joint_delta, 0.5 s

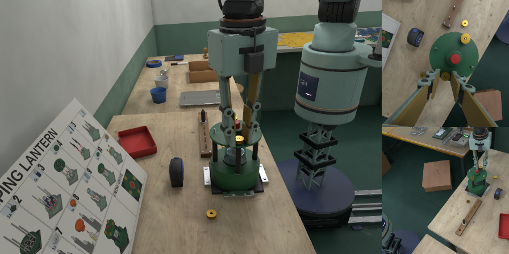R joints -34 46 82 0 51 124, 773 499 180, 0 0 -100, -100 1 0, 31. Torso joints 233. Base. Camera 1049 998 525, -26 -83 -49, -94 33 -6

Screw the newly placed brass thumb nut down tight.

R500500500500500042500
